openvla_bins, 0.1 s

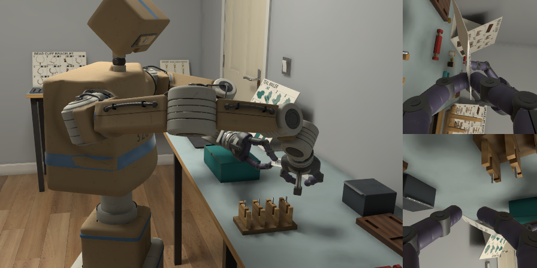R 262 125 1106, 21 48 85, -95 -10 29, 15, tips 0 -16 146, 0 15 147. L 206 76 1223, 70 34 -63, 19 -94 -29, 0, tips 0 6 145, 0 -6 146. Base. Camera 589, 2 -96 -27

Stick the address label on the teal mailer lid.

128 128 128 128 128 128 30 128 128 128 128 128 128 128 128 128 128 128 128 1 128 128 128 128 128 128 128 128 128
